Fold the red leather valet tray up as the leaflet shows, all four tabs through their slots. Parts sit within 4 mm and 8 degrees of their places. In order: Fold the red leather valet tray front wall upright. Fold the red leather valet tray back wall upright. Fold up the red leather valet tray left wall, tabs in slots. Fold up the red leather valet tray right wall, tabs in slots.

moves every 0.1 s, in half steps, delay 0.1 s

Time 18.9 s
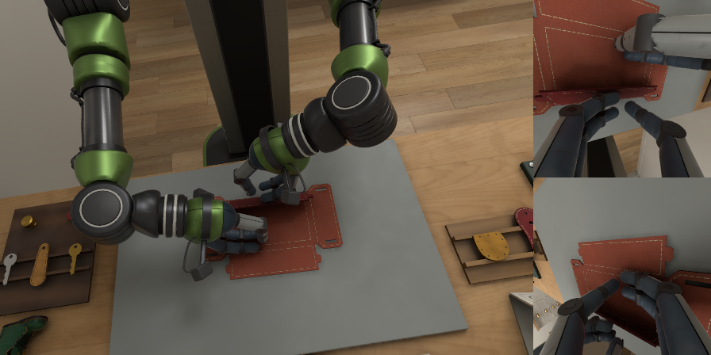C560 R482639298554584504416554492002t500488645i512506644m488506644e424573374 L485634317463593497408463492006t500512645i512489646m488489647e528576405

Ri500528508m500529508 L501536483
Ri500529508m500530508
Ri500530507m500531507
Ri500530507m500531507 Li500496503m500499500
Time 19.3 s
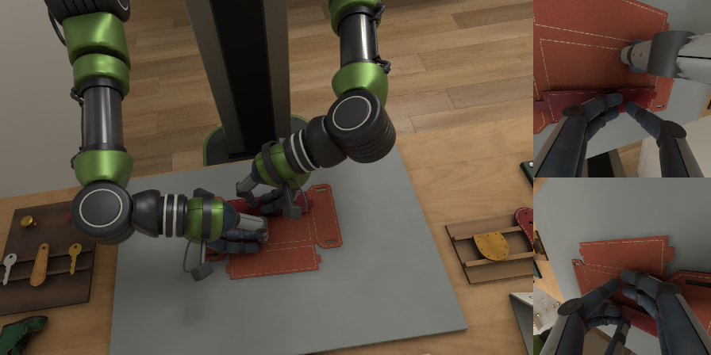C560 R482638298554584504417555492003t500488645i512508645m488508645e424573374 L485637315463593496408463492004t500512645i512492645m488490647e528576402

Ri500531507m500532507 Li500494503
L500508497i500493504
Ri500531507m500533507 Li500492504
Ri500532507 Li500491504m500498500
Rm500534507 Li500490504
Ri500533506m500534506 Li500489505m500497501
Rm500535506 L498504499i500488505
Ri500534506 L498484499i500487505
R499528504m500535506 L500462500i500487505
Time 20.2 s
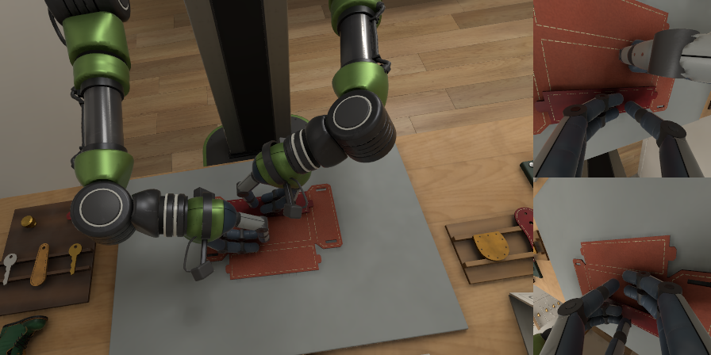C560 R483638298555584504417555492005t500488645i512509646m488509646e424573374 L485637315463593496408462492005t500512645i512492645m488488647e528576403

R502508504i500534506 L513440500i500488504m500501500
R504490508m500536506 L531428496
R491482524 L563442475i500496501
R475482544i500529504 L588464450i500499500
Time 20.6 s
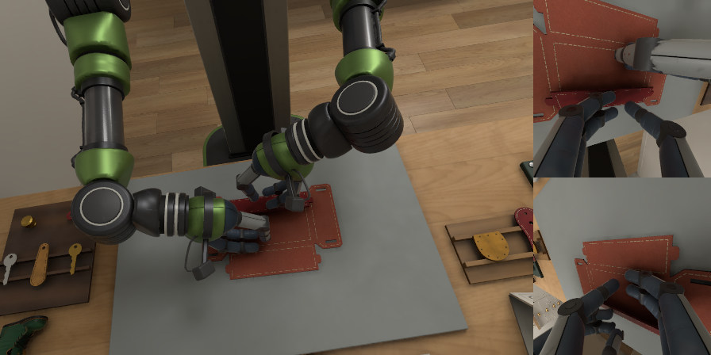C560 R484636299554584505417555492013t500488645i512518649m488518649e424574376 L488629315463593496408463492010t500512645i512481650m488488647e529576404

R472494572i500522502m500523502 L581490413i500504498
R479506585i500514501m500515501 L557506385i500507497
R493522576i500506501m500508501 L518520367i500507497
R505536555i500501500m500502500 L486530362
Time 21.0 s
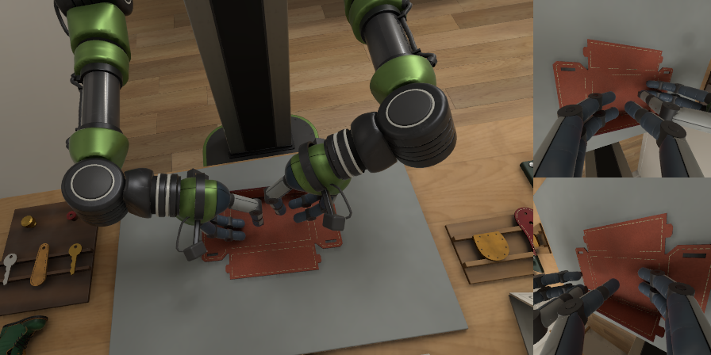C560 R480634307554584504416554492026t500488645i512531651m488531651e422576388 L499627301462593497408462492008t500512645i512485648m488489647e531573388

R508548535i500497500m500499500 L457540367i500503499
R508554522i500496500m500498500 L443542379
R508550516i500498501m500500501 L450532415
Ri500502502m500503503 L469518452
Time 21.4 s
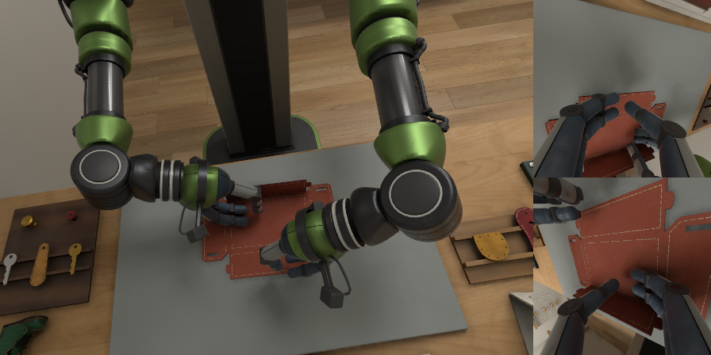C560 R480637311554584504416554492010t500488645i512515647m488515647e422576389 L493633281463593497408462492006t500512645i512488646m488489647e529563365

Ri500506503
Rm500510505
Rm500513506
Ri500513505m500515506
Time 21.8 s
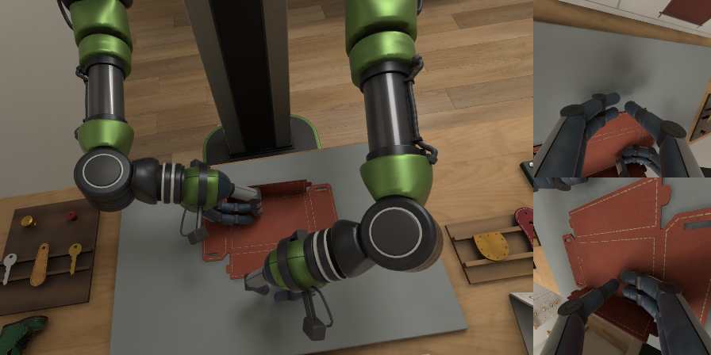C560 R480639311554584504416554492002t500488645i512507645m488507644e422576389 L490634277463593497408463492006t500512645i512489646m488489647e529561362

Ri500515506m500516507 L502502501
Ri500516506m500518507 L504514508
Ri500517507m500519507 L505526517
Ri500519507m500521507 L505528519
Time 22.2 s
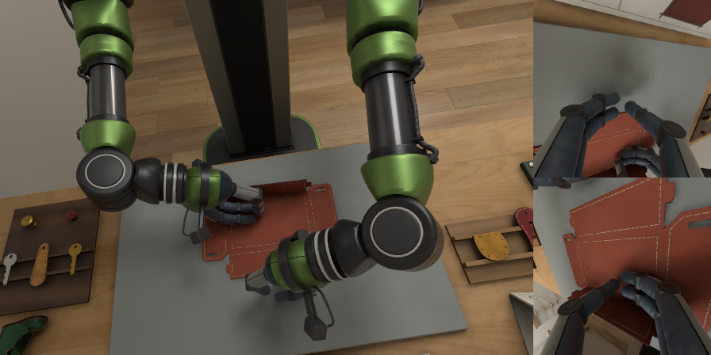C560 R480639311554584504416554492001t500488645i512506644m488505645e422576389 L490635278463593496408463492006t500512645i512489646m488489647e529561362

Ri500520507m500522507 L502522520
Ri500521507m500523507 L501512518
Ri500522507m500524507 L500506520
Ri500523507m500525507 L499502517
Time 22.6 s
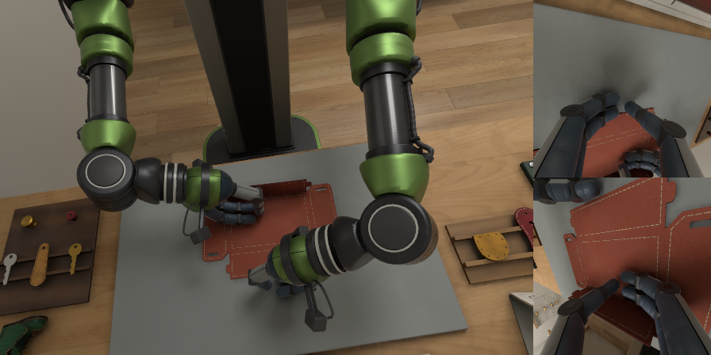C560 R480639311554584504416554492002t500488645i512506645m488506645e422576389 L491638280463593496408463492006t500512645i512489646m488489646e529563365

Ri500524507m500526507 L499502517501500498500
Ri500525507m500527507 L496498518504500485500m500499500
Ri500526507m500528507 L492490517505500471500
Rm500529507 L491484518508500458500m500498500
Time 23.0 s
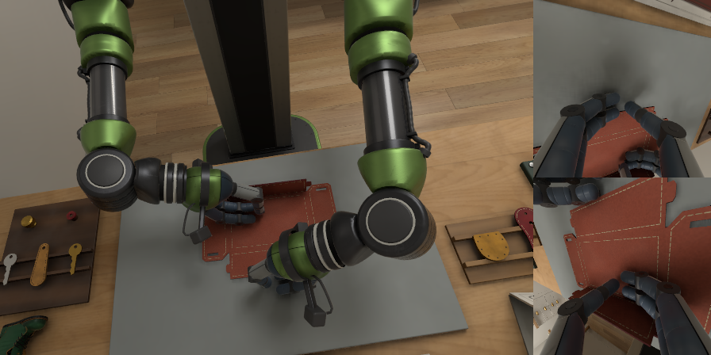C560 R481638311554584504416554492002t500488645i512507645m488507645e422576389 L491638281466594495406466492006t500512645i512489646m488490646e528564367

Ri500527507m500530507 L490480520507500452500
Ri500528507m500530507 L491476524509498453500
Ri500529507m500531507 L491476528508498458500m500498501
Ri500529507m500532507 L493476535506498469500
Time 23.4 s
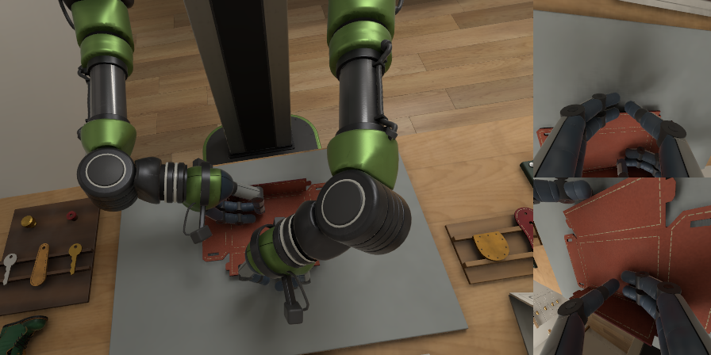C560 R481638311554584504417555492003t500488645i512508645m488508646e422576389 L490634282489599497401489492005t500512645i512489646m488490645e523565370

Ri500530507 L495478542m500497502
Rm500533506 L496482550506500499500m500496502
Ri500531506 L500490556504500514500
Rm500533506 L501500560502500527500m500495503
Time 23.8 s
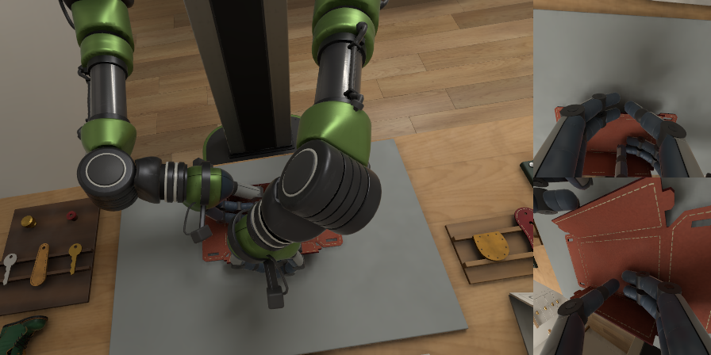C560 R481638312554584504417555492004t500488645i512509646m488509646e422576389 L489629287498600498400498491005t500512645i512489646m488491645e523568375

Ri500531506m500533506 L502512562500500536500m500494503
Rm500533506 L501526560498500542500m500493504
L501536557498500544500m500492505
Ri500530506m500533506 L500550546496500540500m500491506
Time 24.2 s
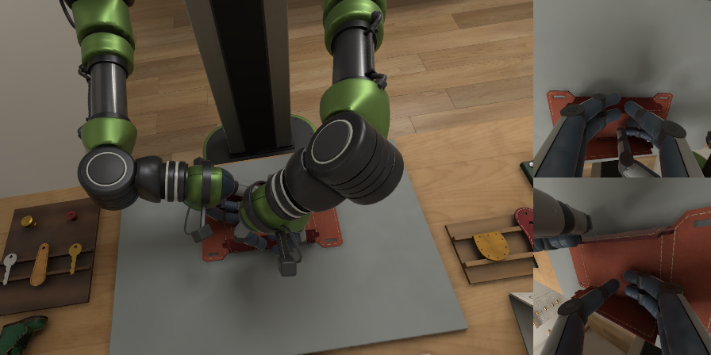C560 R481638312554584504417554492006t500488645i512511646m488511646e422576389 L489629296480598498402480492004t500512645i512489646m488493644e527572385

L500558533497498533500m500489506
L501548521498498522500
L502538514m500493502
Ri500531506 L499524507501500506500m500494502
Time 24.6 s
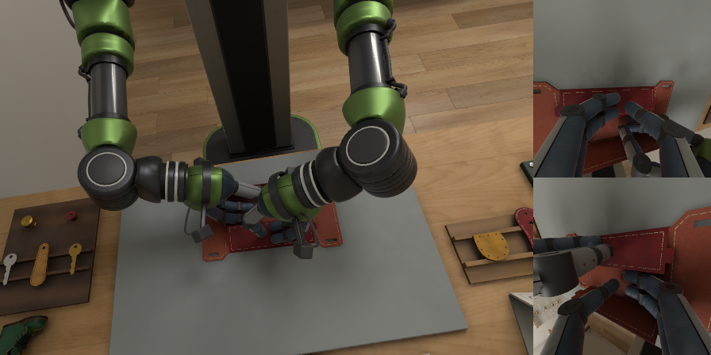C560 R481638312554584504417555492006t500488645i512511646m488511646e422576389 L489636301464593496407464492007t500512645i512489646m488488648e528573389

Rm500533506
hold
Rm500534506
L496514505500500500500
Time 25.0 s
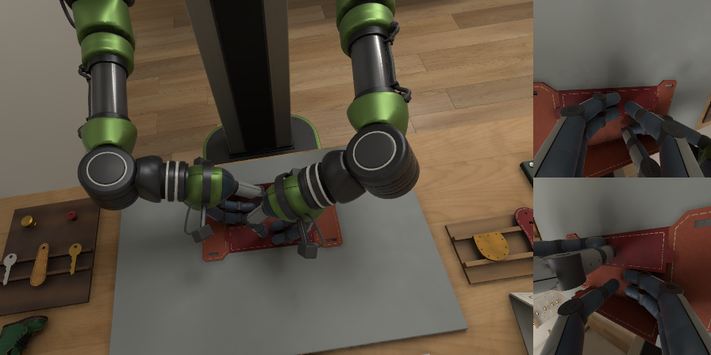C560 R481638312554584504416554492006t500488645i512511647m488511646e422576389 L489637301463593496408463492005t500512645i512489646m488490646e529573388

L496510505
L496490502m500491504
L497466500m500490504
L510442500
L530428504
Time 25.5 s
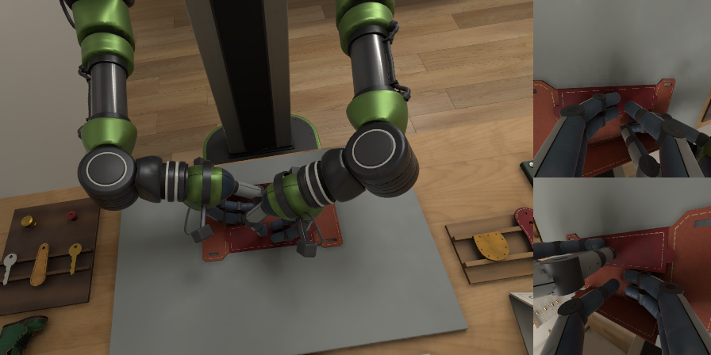C560 R481638311554584504417555492006t500488645i512511646m488511646e422576389 L489634302463593496408463492008t500512645i512489646m488485649e529574390

L566442519m500497500
Ri500531506m500535506 L601468536m500500499
L625500545m500504498
L631524547m500506498
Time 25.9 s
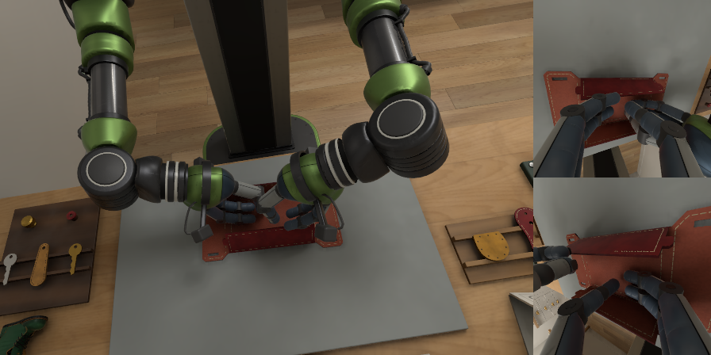C560 R481638312554584504417555492006t500488645i512511647m488511646e422576389 L499626305463593496408462492009t500512645i512489646m488482649e531575395

Ri500532505 L620544538502500501500m500506498
L600554528500500503500
L566546516
hold
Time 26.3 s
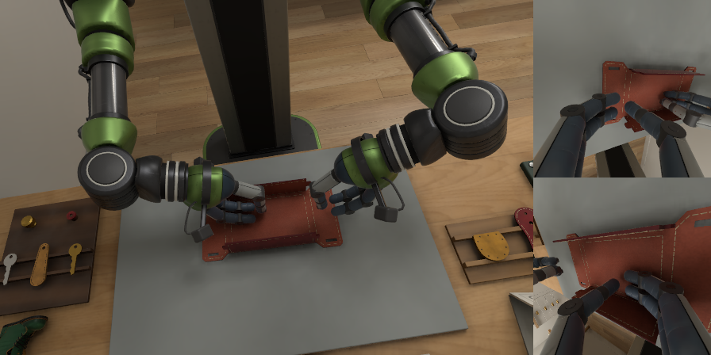C560 R481638312554584504417555492006t500488645i512511647m488511647e422576389 L517632311461592496408461492006t500512645i512489646m488488647e534575397

hold
hold
hold
hold
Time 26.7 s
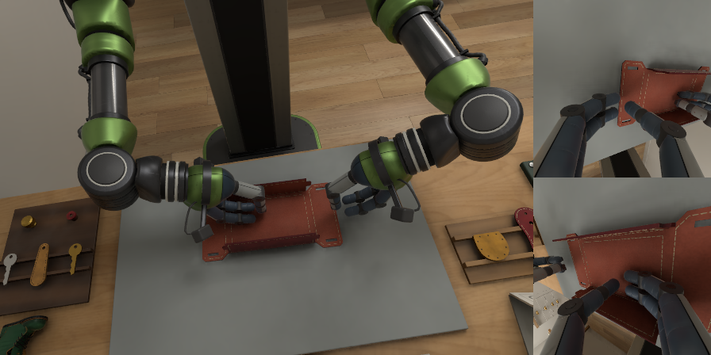C560 R481638312554584504417554492006t500488645i512511647m488511647e422576389 L520634312461592496408461492006t500512645i512489646m488488647e534575397

hold
hold
L499504494
Rm500535505
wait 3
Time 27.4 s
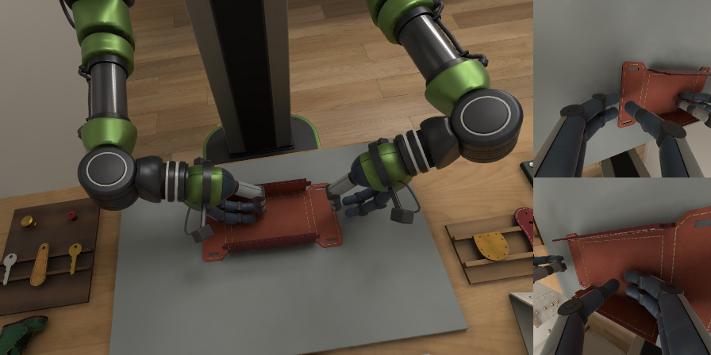C560 R481638312554584504417554492007t500488645i512511647m488511647e422576389 L520635311461592496408461492006t500512645i512489646m488488647e535575396

L493514499
L487524500
L483528499
L484522498
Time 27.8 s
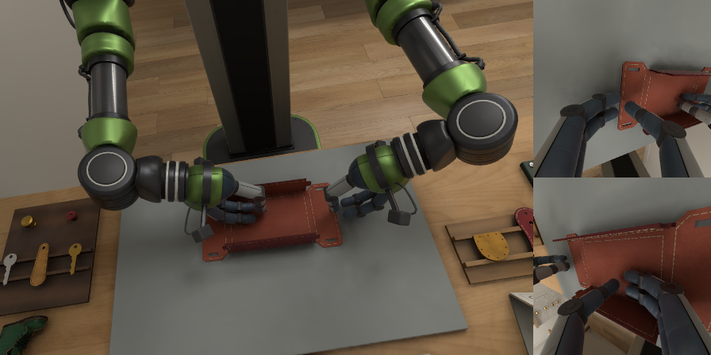C560 R481638312554584504417554492007t500488645i512511647m488511647e422576389 L519637311461592496408461492006t500512645i512489646m488488647e534575396

L480512497
L478506495
Ri500531505 L480502497
L484500498502500501500
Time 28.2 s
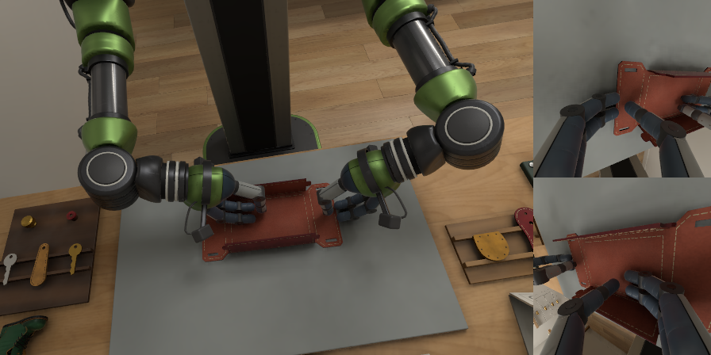C560 R481637312554584504416554492007t500488645i512512647m488512647e422576389 L517638311462592496408461492008t500512645i512487647m488487647e534575396

L487496497501500506500
L488492499500500510500
Ri500529505 L491486498499500517500i500504499m500504499
Ri500529506m500534506 L491480498499500524500i500506499m500506499
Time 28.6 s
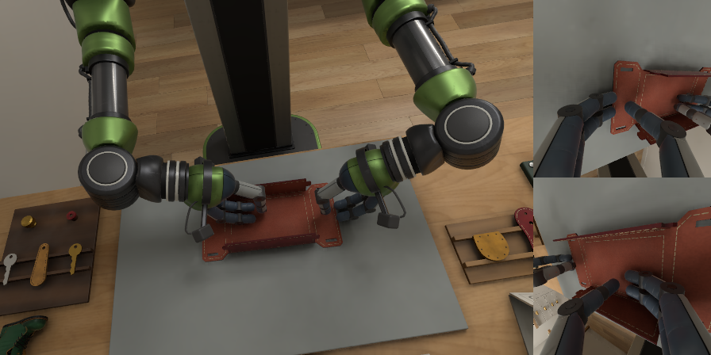C560 R481637312554584504416554492007t500488645i512512647m488512647e422576389 L516637311458591496410458492012t500512645i512483648m488483648e534575396

L491476498497500533500i500509498m500508498
L487474497496500538500i500510497m500510497
Rm500533505 L481478498496500540500i500513496m500512496
Ri500528505m500533505 L474482497496500540500i500514495m500514495
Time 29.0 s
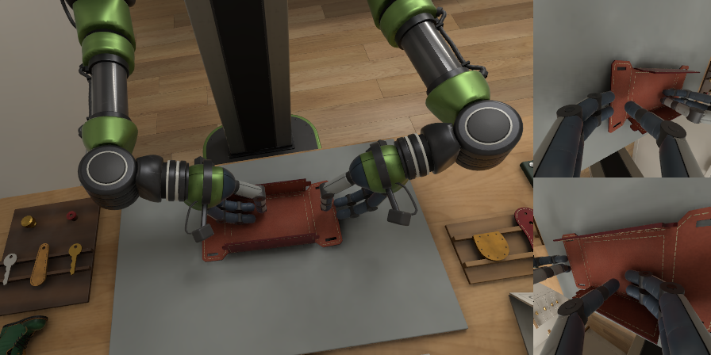C560 R482637312554584504416554492008t500488645i512513647m488513647e422576389 L516632311444583494418444492013t500512645i512482649m488482649e536574394

Rm500532505 L468490495497500536500i500515495m500515495
Ri500527505 L462498496499500530500i500514496m500513496
L462502496500500520500
L467500497i500499502m500498502
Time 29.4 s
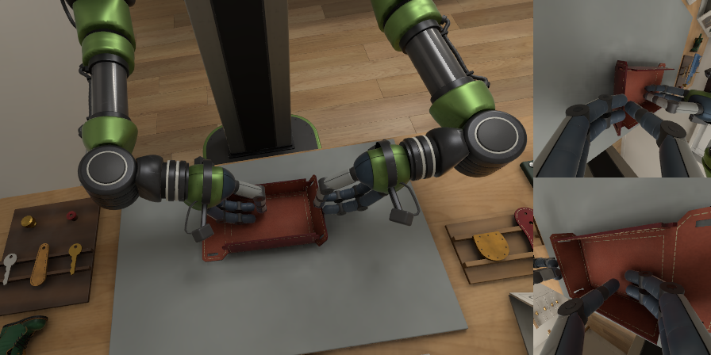C560 R481637311554584504416554492007t500488645i512512647m488511647e422576389 L511630310431572493428431493000t500512645i512500642m488500642e537574392

Ri500528506m500532506 L471500498i500494503m500494503
Ri500528506 L472500496i500492504m500492504
L478502498i500490504m500491505
L483502499501500498500i500489505m500490505
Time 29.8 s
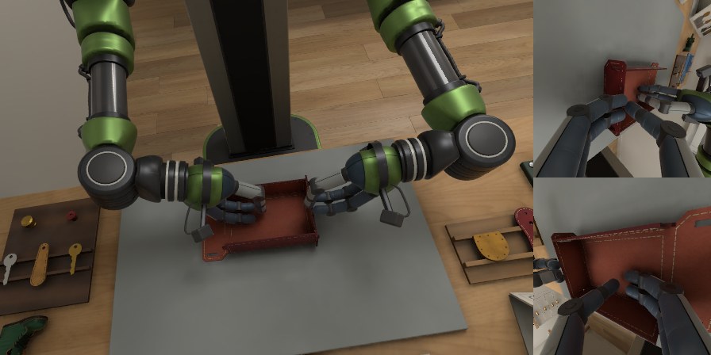C560 R481637312554584504416554492007t500488645i512512647m488512647e422576389 L508629310430571492430429493000t500512645i512497643m488497643e536574393

L493488499501500488500i500489505m500489505
L500472500503500477500i500488505m500488505
L503458500504500465500i500488504m500488505
R498528509 L498452499504500460500i500491503m500491503
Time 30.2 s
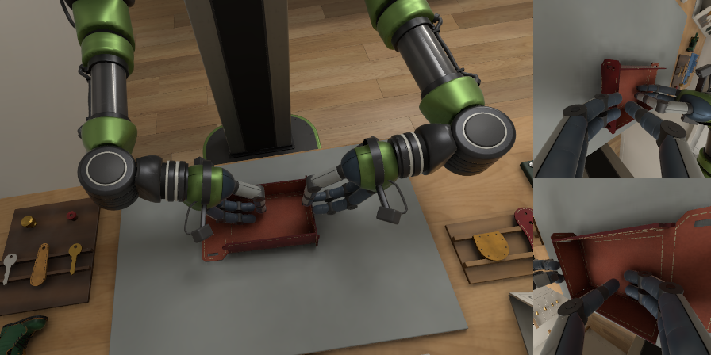C560 R481638311554584504416554492006t500488645i512511647m488511647e422576389 L508626310437577494423436493008t500512645i512486648m488486648e534575396

R501508508i500528506 L463464492503500457500i500500499m500500499
R499488507 L423490485505500458500i500504498m500504498
R464482500i500527505m500532505 L396524477504500462500
R421482491502500501500i500523503 L389550473502500471500i500503499m500503499
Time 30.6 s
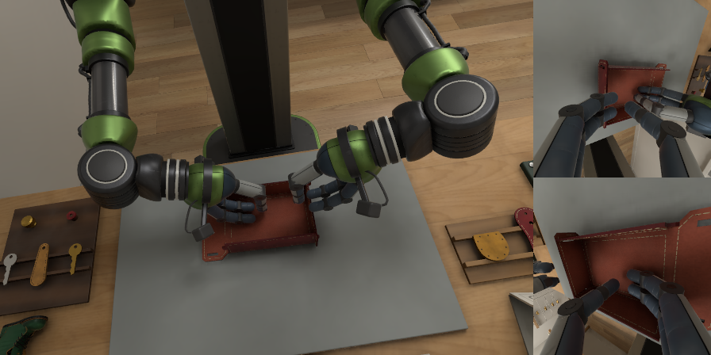C560 R481635312554584505416554492015t500488645i512520650m488520650e422576390 L501623308456590496411455491008t500512645i512487647m488487647e531575397

R389490486500500510500i500517502m500522502 L406572477
R379496486498498519500i500509500m500514501 L428584484
R389500489499498527500i500502500m500507500 L456584491
R408502491498498529500i500495499m500502500 L475576496
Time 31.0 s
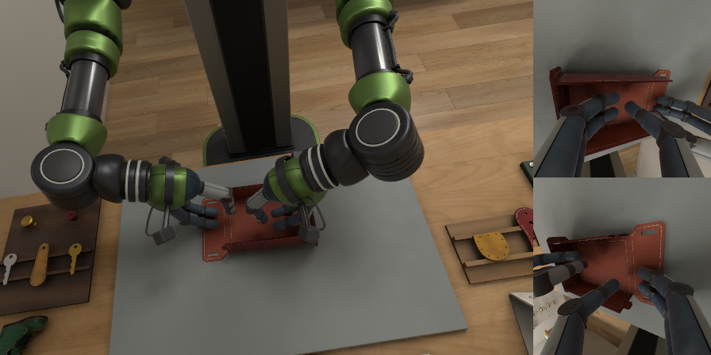C560 R464634309548587504413549492026t500488645i512531651m488531651e420576390 L488635305462593497408462491007t500512645i512488647m488488647e528575393

R438502495499500524500i500490498m500497499 L490552500
R466500498i500485496m500486497 L496530502
Ri500486496m500481496 Lm500495503
Ri500490497m500484496 Li500493504m500493504
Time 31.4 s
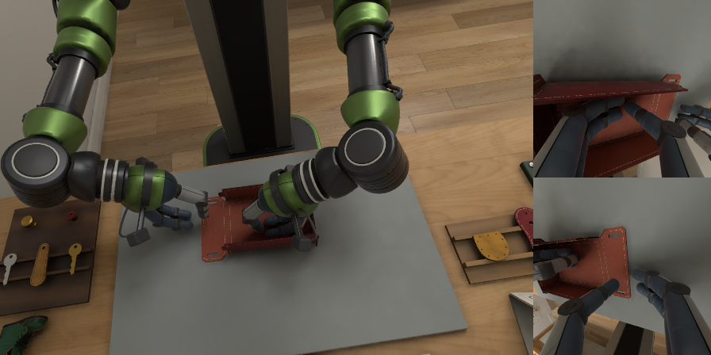C560 R456634309539592504408539491014t500488645i512517648m488521649e420576390 L487639304462593496408462491000t500512645i512495643m488495643e528574391

Ri500494499 Li500491505m500491505
Li500490505m500489505
Li500488506m500487506
Li500487506m500486506
R498502499 Li500486507m500485507
R498502496 Li500485507m500484507
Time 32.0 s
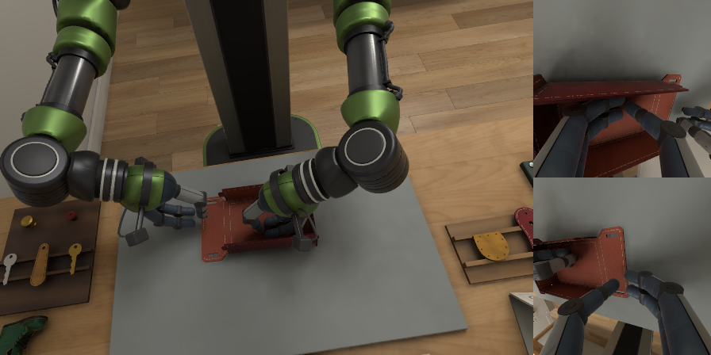C560 R456634309539592504408539491007t500488645i512511647m488512647e420576390 L487639304463593496408462491001t500512645i512494644m488495644e528574391

Li500484507m500483507
R498502496 Li500483507m500482507
Li500482507m500481507
Li500482507m500481507
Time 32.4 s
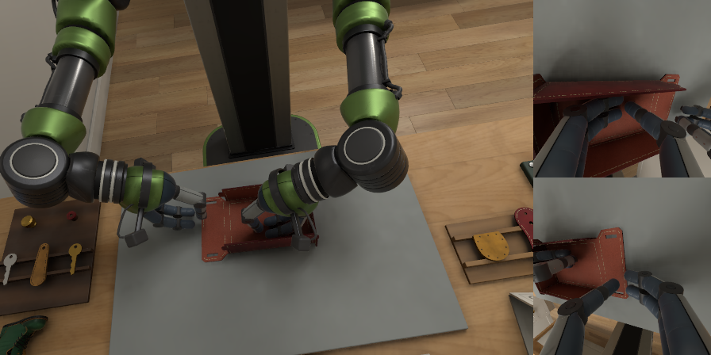C560 R456634308539592504408539491007t500488645i512511647m488512647e420576389 L487639304462593495408462491002t500512645i512493645m488493645e528574391

Li500481507m500480507
Li500480507m500479507
R501508498 Lm500478507
R506520499 Li500479507m500478507
R508526499500498500500 Li500478507m500477507
R511524499 Li500478506m500476506
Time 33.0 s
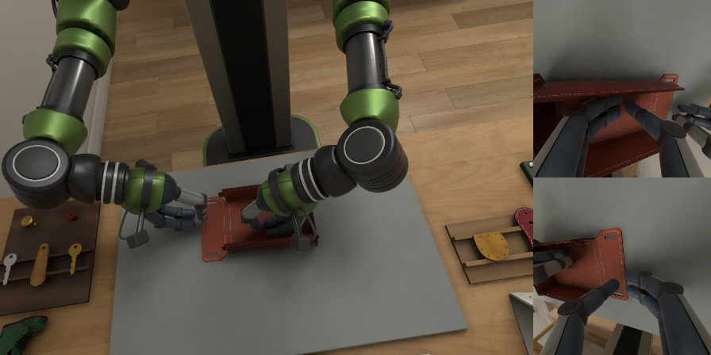C560 R456636308539592504408539491007t500488645i512511647m488512647e420576389 L487638304462592495408462491003t500512645i512492646m488492646e528574391

R514516498 Li500477506
R518510499 Li500477506m500475506
R520504500 Li500476507m500475507
R519500502 Lm500475507
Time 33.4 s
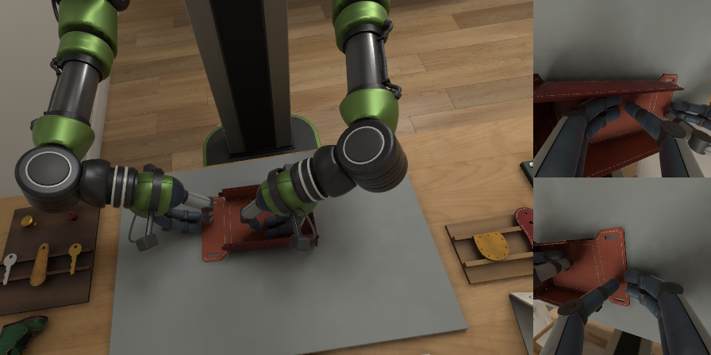C560 R458638308539592504408539491008t500488645i512512647m488512647e420576388 L487638304462592495408462491004t500512645i512490646m488491646e528574391

R514498501500500497500m500499500 Li500476506m500475507
R512494501501500493500i500497499m500497500 Li500476506m500475506
R509490502503500487500i500495499m500495499 Lm500474506
R507484501503500480500i500494498m500493498 Li500476506
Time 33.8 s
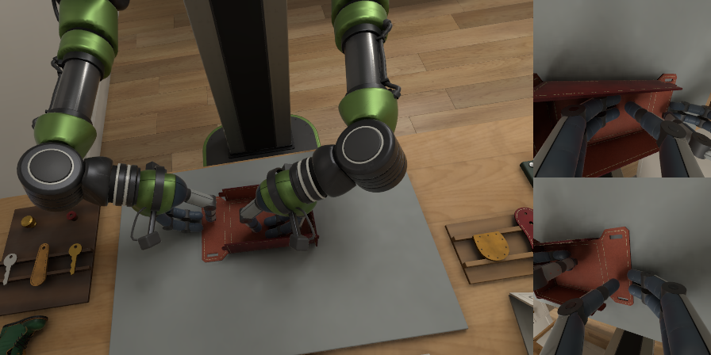C560 R459637308541591504409541491012t500488645i512517648m488517648e420576389 L486638304462593496408462492005t500512645i512490646m488490646e528574391

R507478501502500471500i500492497
R510474500504500465500i500490497m500490497 Li500476506
R517476501505500461500i500488496m500488496 Lm500474506
R522480502505500458500i500487496m500487496
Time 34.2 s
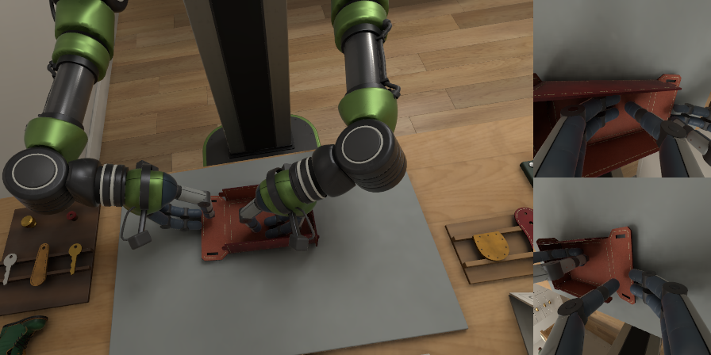C560 R460633308554584505416554492013t500488645i512518648m488518649e419576387 L486638304462593495408462491006t500512645i512488646m488489646e528574391

R529488502504500462500i500486495m500485495
R533496503503500467500i500486496m500486496 Lm500475506
R536502503504500475500i500493498 L503532505503500500500
R532500502502500484500i500500501m500500501
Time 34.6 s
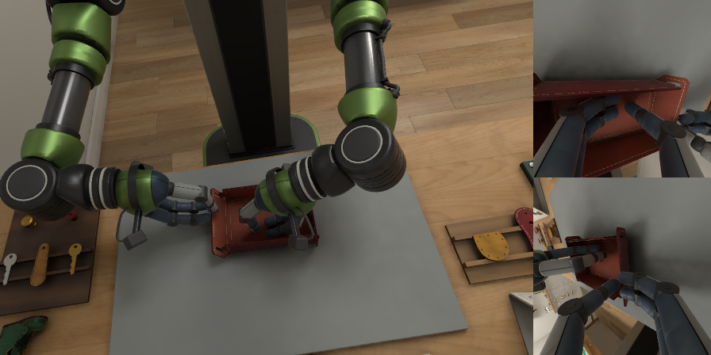C560 R464630309568573507427568492000t500488645i512500642m488500642e419576385 L486638304462592496408462491006t500512645i512489646m488489646e528574391

R529498502i500505503m500505503 Lm500474507
R529498502i500507504m500507504
R526500503i500509504m500509504
Ri500510504m500510504 Lm500473507
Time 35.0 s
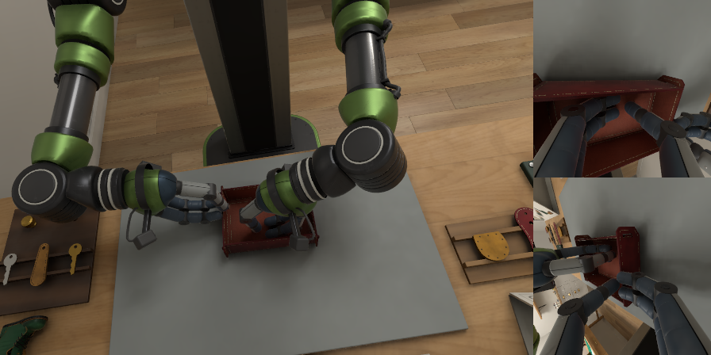C560 R467629309570571507430571493000t500488645i512503643m488503643e419576385 L486638304463593496408462491006t500512645i512489646m488489646e528574391

Ri500511505m500511505 Li500475507
Ri500511505m500511505
Ri500512505m500512505
Ri500513505m500512505
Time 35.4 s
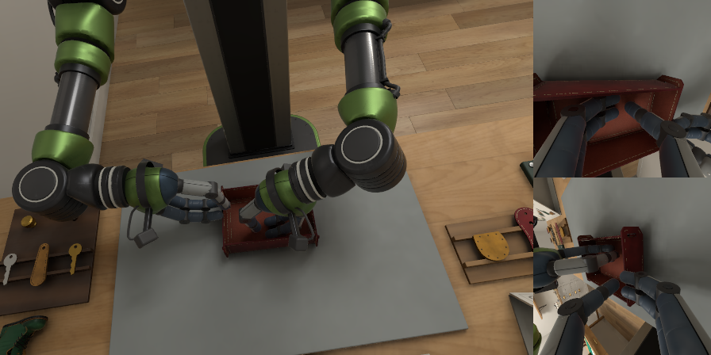C560 R468628309571571507430571493001t500488645i512506644m488506644e419576386 L486638304463593496408462491006t500512645i512489647m488489647e528574391

Ri500513505m500513505
R507504501499500507500t500492500i500523504m500523505 Lt500508500i500467504m500464504
R500486500499500517500t500483500i500534503m500534503 Lt500517500i500456501m500453501
R492464501499500530500t500477500i500542501m500545501 L501518506t500524500i500445498m500447499
R488442503497500539500t500478500i500539498m500543498 L496492505t500523500i500441496m500436494
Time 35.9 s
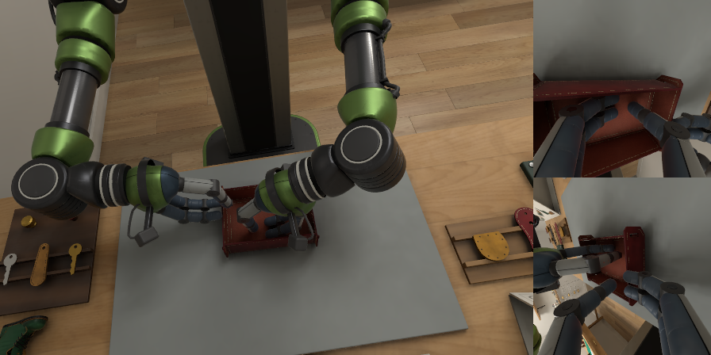C560 R468627309567574507427567492032t500477646i512526648m488525648e420576388 L485638304462592496408462491021t500523646i512485645m488485645e528574391

R485428506496500538500t500485500i500511499m500512499 L497460508i500438493m500436493
R486430512496500530500i500497500m500496500 L501426508i500448492m500446492
R483436515497500523500i500492501m500490501 L509402512
R479442517499500517500i500494500 L512384514499500504500i500507502m500503501
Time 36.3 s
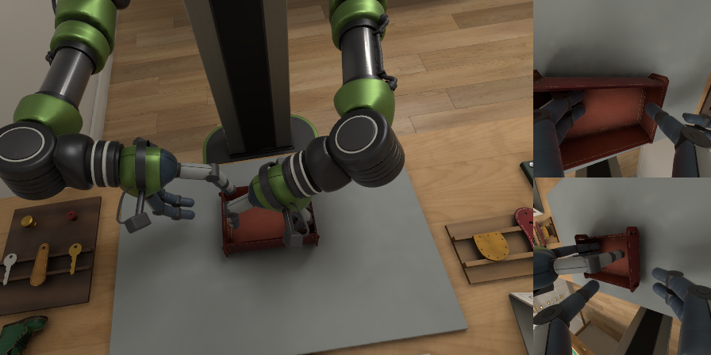C560 R465618310552585505415552491070t500458646i512545647m488546647e420577392 L485631304464593497407463491099t500542646i512426641m488425641e528575393

R472448519499500514500 L522390530499500504500i500530507m500527506
R470456519500500510500 L533404546499500507500i500533507m500534507
R467464520499500507500 L546420561498500509500i500523503m500526503
R467472520501500506500 L559438577499500512500
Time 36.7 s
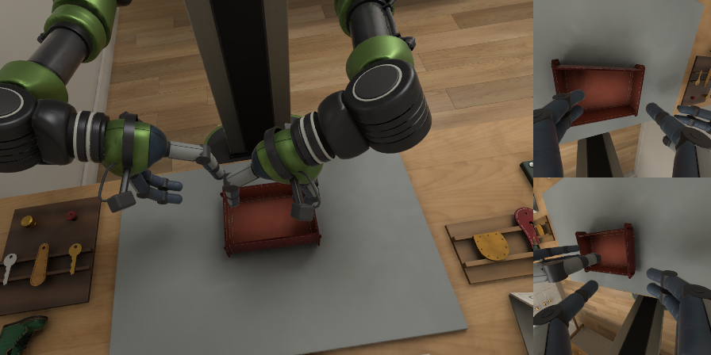C560 R461610312546589505412546491066t500458646i512541646m488542647e420577394 L488614308461592496408461491075t500542646i512451646m488449646e529576400

R472482516499500504500 L557456573500500510500i500505500
R481490511 L539474554m500503500
L519488528
Li500501500
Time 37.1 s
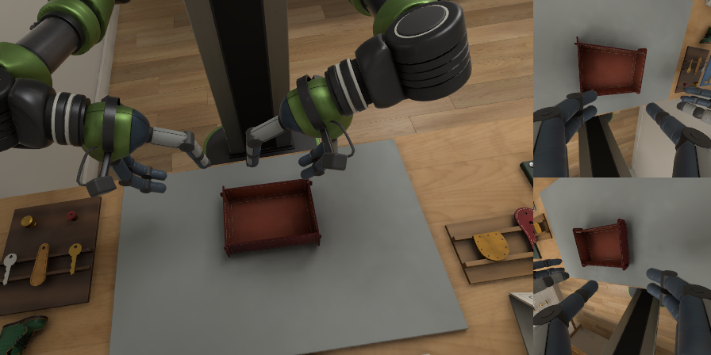C560 R457607315544590504411544491066t500458646i512541646m488542647e420577396 L496607318457590495411456491067t500542646i512458647m488458646e530577408

hold
hold
L500500503
hold
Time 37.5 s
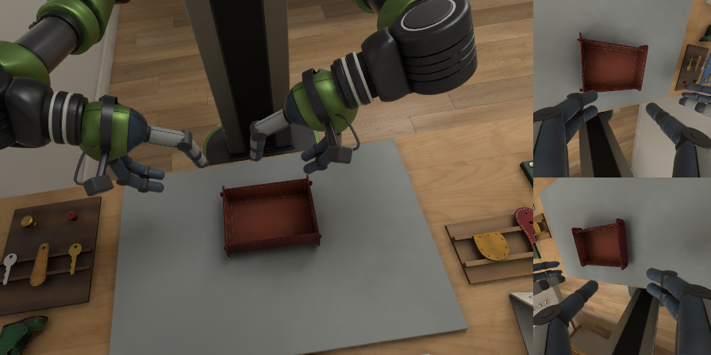C560 R456607314544590504411544491066t500458646i512541646m488542647e420577396 L496607319457590496411456491066t500542646i512459647m488459646e530577408

hold
R501498506 L501500506
L502498507
hold
hold
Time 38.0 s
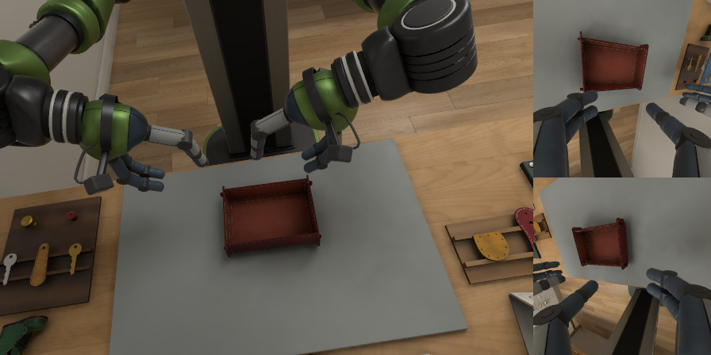C560 R456606315544590504411544491066t500458646i512541646m488542647e420577396 L497607319457590496411456491066t500542646i512459647m488459646e530577408

hold
hold
hold
hold
